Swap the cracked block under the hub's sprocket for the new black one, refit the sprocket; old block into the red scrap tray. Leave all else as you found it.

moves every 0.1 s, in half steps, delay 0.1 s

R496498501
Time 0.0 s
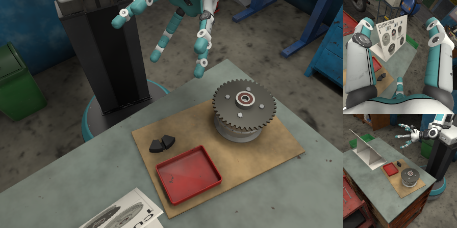C556 R493577340450534420432542561158t500410647i585472647m553573647r447573647l415472647e464484432

Ri502499499l498499499
Ri510497495l490497495
Ri519494489l481494489
Ri518494489l482494489
Ri516495489l484495489
Ri512496491l488496491
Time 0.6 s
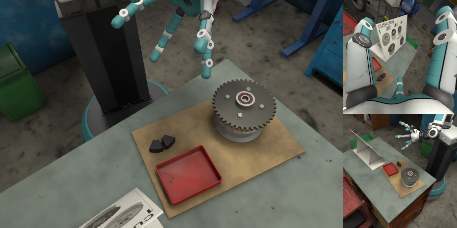C556 R493577340450534420432542561158t500410647i603466637m553573647r447573647l397466637e464484432

Ri507498494l493498494
Ri504499496l496499496
hold
R497504503500504494500t500504500m498497500r502497500
R497512505502512485500t500507500m496494500r504494500
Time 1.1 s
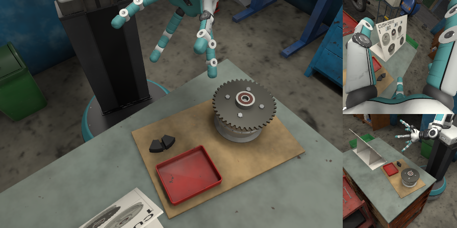C556 R493577340450534421433542561158t500410647i612464629m553573647r447573647l388464629e464484432

R498520507501520475500t500510500m494492500r506492500
R500528508501524468500t500510500m494492500r506492500
R501530510502528466500t500509500m494492500r506492500
R504530513502530466500t500507500m494491500r506491500
R508530514501530466500t500505500m494491500r506491500
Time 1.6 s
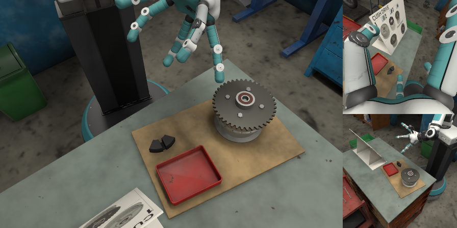C556 R493584342445549432460555573134t500425647i613464629m544561647r456561647l387464629e466485430

R512530513500532465500t500505500m494491500r506491500
R515530514502532464500t500506500m493491500r507491500
R517530516502532464500t500507500m493491500r507491500
R521528515501534466500t500508500m493491500r507491500
R523526516501536466500t500508500m493491500r507491500
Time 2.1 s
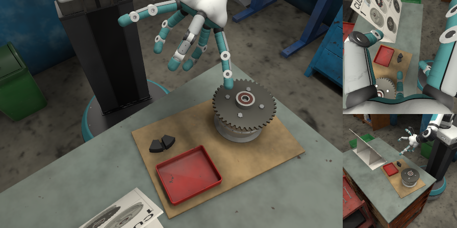C556 R498594347446567449502561579106t500434647i613464629m534547647r466547647l387464629e468487427

R528526517502536466500t500508500m497496500r503496500
R532524516502538466500t500508500m497496500r503496500
R536522515502538466500t500509500
R537520514502538466500t500505500
R539518513502540466500t500505500
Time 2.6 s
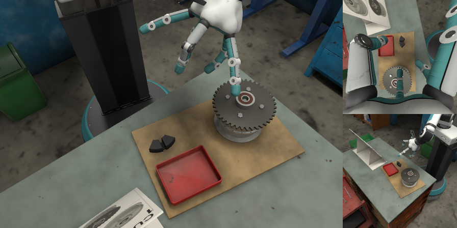C556 R508601351455583468547553571085t500447647i613464629m529540647r471540647l387464629e471490424

R543516512503542468500t500503499i500500501m498497499r502497499l500500501
R549512511503542468500t500506499i498500502m497495499r504495499l502500502
R553506509503540468500t500501500i500500501m501500500r499500500l500500501
R554502507503540468500m501502500r499502500
R556500504503542468500r498503500
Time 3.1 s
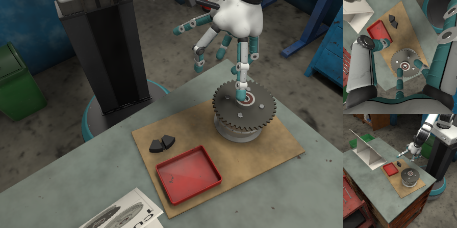C556 R522605354472595484583532546078t500452646i612463630m528537646r473537646l388463630e472492421

R556500504505544469500
R557502504508544471500
R553514503510540472500
R547532505509536474500
R532544503508526483500
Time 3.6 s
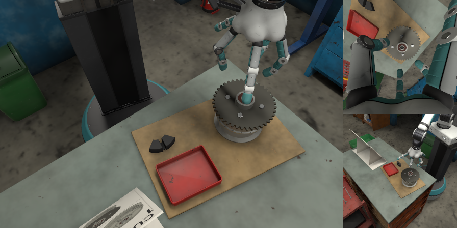C556 R538608355495600497599506510082t500451647i613463629m528540646r471540646l387463629e474495417

R511548503504512493500
R500536500
R496516501
R496502501
hold
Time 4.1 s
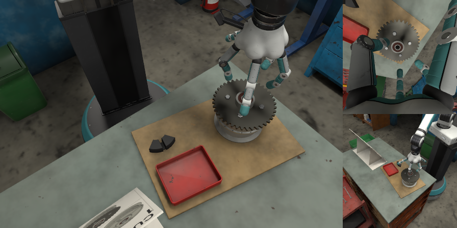C556 R542617356500600500600500501082t500451647i613463629m528540646r471540646l387463629e478499413

hold
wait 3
R495496504
hold
hold
hold
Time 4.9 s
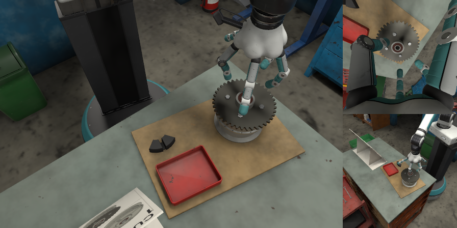C556 R541617356500600500600500501082t500451647i613463629m528540646r471540646l387463629e477499414

R498518494t500502500m499498500r501499500
R499540490t500506500m497495500r503496500
R500560487t500509500m495493500r505493500
R502564487t500506500m497496500r506492500
R498556494t500506500m497496500r503496500
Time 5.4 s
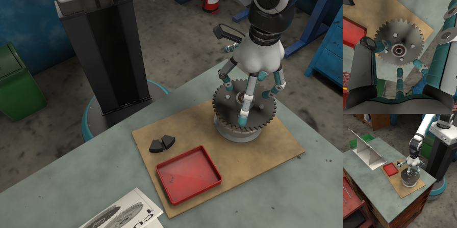C556 R542627353499600500600501501070t500458647i613463629m525535646r475535646l387463629e480504410

R498540499t500501500m499499500r500499500
R496528501t500507498i498500501m496495499r502496499l502500501
R498520501t500501500i500500499m500499500r501499500l500500499
R499510502t500503500i500500499m499499500r501499500l499500500
Rt500507498i498501502m496495498r504495498l502501502
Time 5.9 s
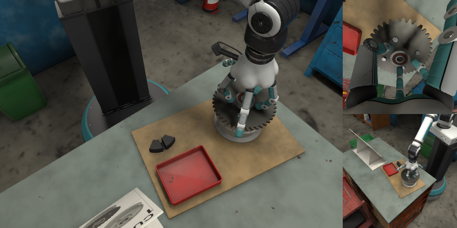C556 R542637353499600500600501501059t500463646i611464630m523531646r478531646l389464630e483509407

Rt500499500i500500501m500499500r500500501l499500500
R496498501i501500500m500500501r500501501
Rt500499501m501501501r499501501
Rt500503501m498497501r502497500
Rr503496500
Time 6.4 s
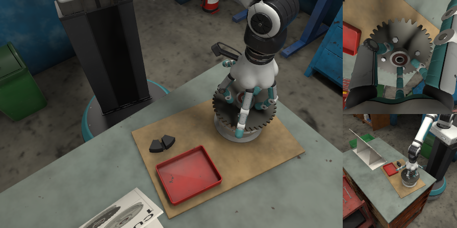C556 R542637353500600500600500501057t500464646i612464630m522530646r478530647l387463629e484510407

Rt500504500m497496500r503496500
Rt500505500m497496500r503496500
Rt500505500i502499498m497496500r503496500
Rt500505500m497496500r501498500
Rt500500499m498498500r500500499
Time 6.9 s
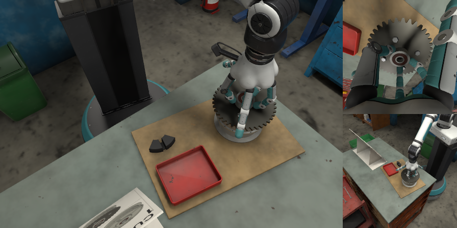C556 R542637353500600500600500501045t500470647i611464631m518525647r481525647l387463629e484510407

Rt500510495i499500500m494492496r506492496l501500501
Rt500520489i496501503m489485491r512484491l504501504
Rt500528484i494502506m485479486r516478487l507502506
Rt500526485i494502505m486480487l507502506
Ri495502504r514480488l506502505
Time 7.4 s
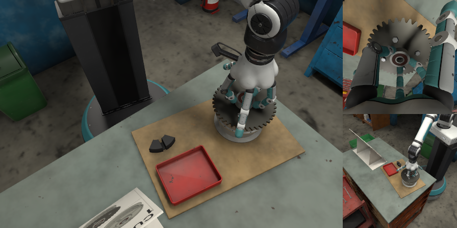C556 R542637353500600500600500501041t500473646i606465635m517523646r483524646l392465633e484510407

Ri495502503l506502505
Ri496502503l506502505
Ri496501503
Ri494502503
R498494501i497501502r513479488
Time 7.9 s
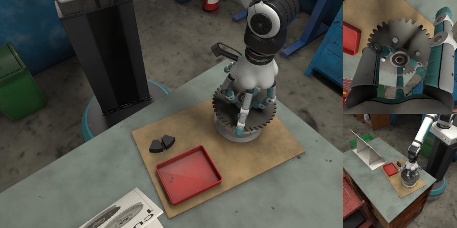C556 R542637353500600500600500501041t500473645i600468640m517523646r483524646l400467640e484510407

hold
Ri497501501
Ri498501501
hold
Rt500525486i497501502
R498488501
R498474501
R498454501i499500500
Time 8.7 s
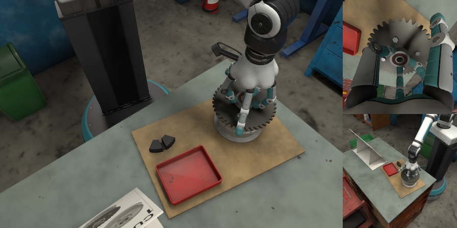C556 R542636353499600500600501501041t500473646i592470644m517523646r482524646l400467640e483510407

R496430501
R479418498
R450426486i499500500
R422452477i498501501
R405482470
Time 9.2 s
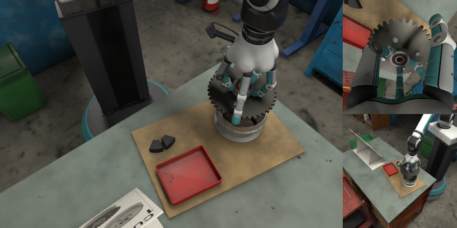C556 R535621351500600500600500501041t500473646i591471644m516523646r482524646l400468640e477501411

R401498469
R399502469
R400500471
R400500471
R401500469
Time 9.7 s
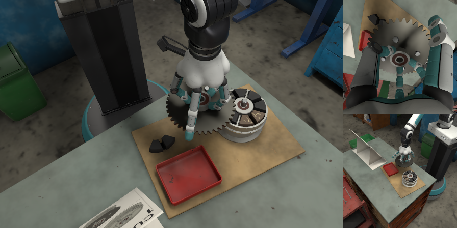C556 R509622342500600500600500501041t500473646i589471645m516523646r482524646l400468640e465495408

R401500469
R399502469
R400502471
R400500471
R399500469
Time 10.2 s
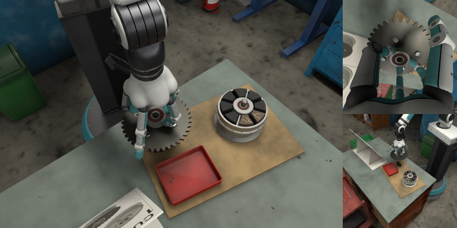C556 R483625333500600500600500501041t500473646i589471645m516523646r482524646l400468640e454494404

R401506469
R404516470
R409530473
R415544475
R427556478
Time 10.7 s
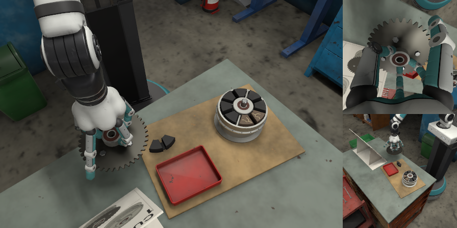C556 R457632325500600500600500501041t500473646i589471645m516523646r482524646l400468640e444496398

R437560483
R445560485
R452556487
R462546490
R476532495
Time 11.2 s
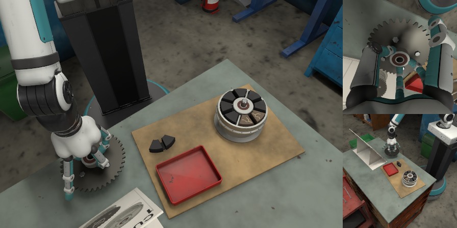C556 R442650320500600500600500501041t500473646i589471645m516523646r482524646l400468640e437507386

R487520498
R496514499
R499506502
hold
R499496502
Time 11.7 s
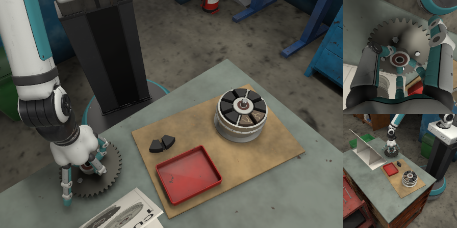C556 R439656319500600500600500501041t500473646i589471645m516523646r482524646l400468640e436512382

Rm487479487r515480487
hold
R501500502t500513495m493489495r508489495
Rt500501500m499500500r500499500
R499498502t500499500m500501500r499500500
R499498502m500501500r500501500
R499496502t500500499m500500499r500500499
Rt500500499m501501499r500501499
R499494502t500496499i502499499m503504499r497504499l499500499
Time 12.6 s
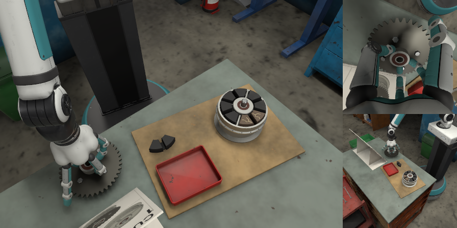C556 R439656319500600500600500501045t500470646i589471645m517525647r481525647l400468640e436512382

R499492502t500492500i512496493m505506500r496506500l493498495
R501484502i517494489l492498494
R501470502t500496501i517494488r499502501l491497493
R498458501i512496491l493498494
R499452502i508497494l495498495
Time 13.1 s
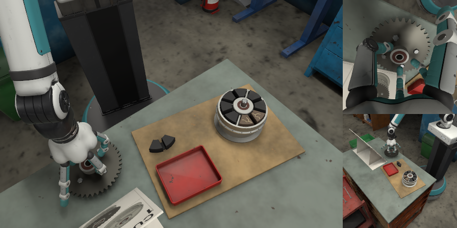C556 R440652319500600500600500501059t500462646i604466636m522531646r477531646l393466635e436510384

R499460502i505498496l496499496
Rl496499496
Ri501500499l496499496
hold
Rl496498496
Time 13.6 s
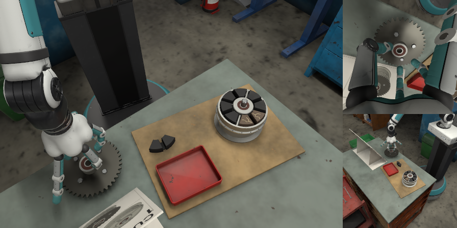C556 R439645319500600500600500501059t500462646i613463629m522531646r478530647l390465632e435506387

Ri502499498
Ri503499497
R501498502l498499498
Ri501500499
R501500502i501500499
hold
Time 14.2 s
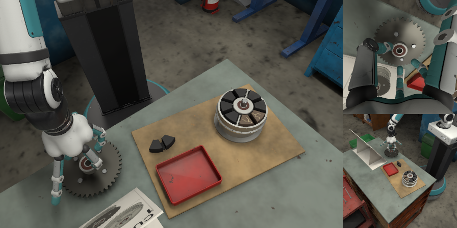C556 R440645319500600500600500501059t500462646i612464630m522531646r478530647l387463629e436506387

Ri502499498
R499496502500502500500t500501500m500499500r501498500
R499492502500514500500t500505500m498496500r503495500
R498488501500528500500t500508500i501500499m496494500r505493500
R498484501500544500500t500510500m494492500r506491500
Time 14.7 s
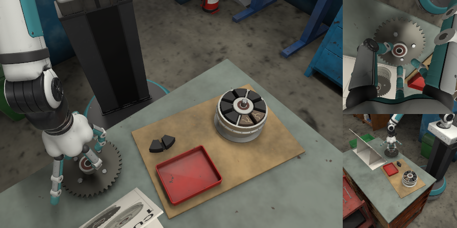C556 R440645320500600500600500497057t500464646i613463629m522530646r479529647l387463629e436506387

R500480500500558500500t500510500m493491500r504496500
R501478502500564500500t500505500m497497500r504495500
R499476502500566500500t500503500m497496500
R499476502500566500500t500502499m499498499r502497499
R498476501500566500500t500508497i499500500m496494498r504494497l502501502
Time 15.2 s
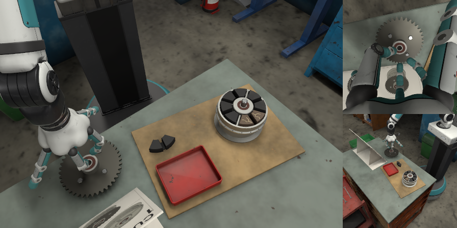C556 R440640319500600500585500447035t500475646i611464631m515522646r485521647l387463629e435503390

R499478502500568500500t500501500i502499498m499498500r500499500l500501500
R499478502500568500500t500502499i502499498m499498499r502497499l501500500
R499476502500566500500t500496502i503499497m501501501r499502501l499500499
R500476500500566500500i502499498
R501478502500566500500i502499498
